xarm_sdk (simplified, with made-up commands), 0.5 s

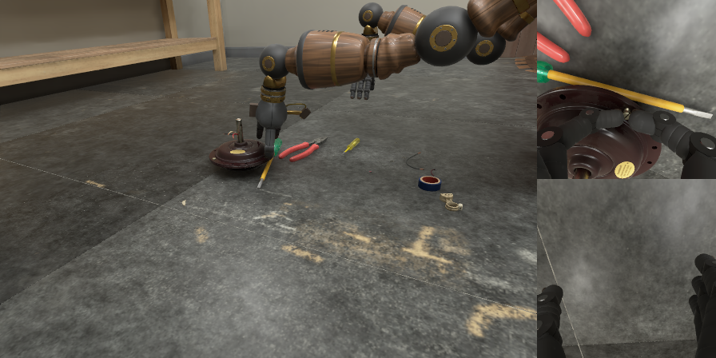R 619 -237 120, 0 0 -100, 0 100 0, 126, tips 0 -75 145, 23 74 147, 0 74 147, -23 74 147. L 729 259 47, 16 0 -99, -51 86 -8, 4, tips 0 11 130, 23 -102 130, 0 -10 131, -23 -100 132. Camera 289 977 374, 47 -77 -43, -86 -50 -6
right.set_servo_cartesian([618.9, -236.7, 120.4, -180.0, 0.1, 180.0])
right.set_gripper_position(850)
right.move_thumb(0.0, -75.3, 145.1)
right.move_index(23.0, 73.6, 146.7)
right.move_middle(0.0, 73.6, 146.7)
right.move_ring(-23.0, 73.6, 146.7)
left.set_servo_cartesian([728.9, 259.3, 47.2, -175.3, 7.7, -148.6])
left.set_gripper_position(24)
left.move_thumb(0.0, 11.3, 129.9)
left.move_index(23.0, -101.9, 129.6)
left.move_middle(0.0, -10.0, 131.4)
left.move_ring(-23.0, -99.5, 131.9)

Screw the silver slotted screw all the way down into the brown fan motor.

left.set_servo_cartesian([729.7, 259.6, 46.4, -183.5, 8.6, -201.4])
left.set_gripper_position(0)
left.move_thumb(0.0, 7.1, 125.9)
left.move_index(23.0, -95.2, 135.3)
left.move_middle(0.0, -1.7, 125.9)
left.move_ring(-23.0, -93.9, 136.7)
